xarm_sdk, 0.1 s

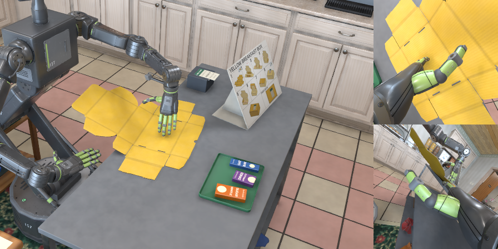R 409 -301 764, 7 52 -85, 26 82 51, 90, tips 116 43 47, 27 144 97, 4 154 102, -18 146 96, -38 123 85. L 592 113 877, -11 59 -80, -17 78 60, 92, tips 116 -43 47, 27 -143 97, 5 -156 99, -18 -145 98, -38 -123 85. Base. Camera 1255 -1318 1946, -30 76 -58, 90 42 8
right.set_servo_cartesian([408.9, -301.0, 764.4, 148.9, -4.6, 164.8])
right.set_gripper_position(801)
right.move_thumb(115.8, 43.1, 47.3)
right.move_index(26.8, 143.5, 96.7)
right.move_middle(4.1, 153.6, 102.1)
right.move_ring(-18.0, 146.4, 96.1)
right.move_little(-38.4, 123.0, 85.3)
left.set_servo_cartesian([591.7, 113.5, 876.9, 143.2, 0.9, -168.7])
left.set_gripper_position(812)
left.move_thumb(115.8, -43.0, 47.0)
left.move_index(26.6, -143.5, 96.7)
left.move_middle(4.7, -156.0, 98.5)
left.move_ring(-18.1, -145.0, 97.6)
left.move_little(-38.1, -123.2, 84.7)
base.move(0.0, 0.0, 0.0)

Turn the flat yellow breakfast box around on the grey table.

right.set_servo_cartesian([421.2, -309.0, 814.4, 156.5, -3.3, 163.2])
right.set_gripper_position(796)
right.move_thumb(115.8, 42.8, 47.9)
right.move_index(26.8, 143.4, 96.8)
right.move_middle(4.1, 153.2, 102.4)
right.move_ring(-18.1, 148.2, 93.9)
right.move_little(-37.7, 123.0, 85.4)
left.set_servo_cartesian([587.9, 119.7, 869.6, 140.1, 0.0, -169.0])
left.set_gripper_position(680)
left.move_thumb(115.8, -43.1, 47.0)
left.move_index(26.7, -143.4, 96.8)
left.move_middle(8.6, -143.5, 111.1)
left.move_ring(-18.2, -144.6, 97.3)
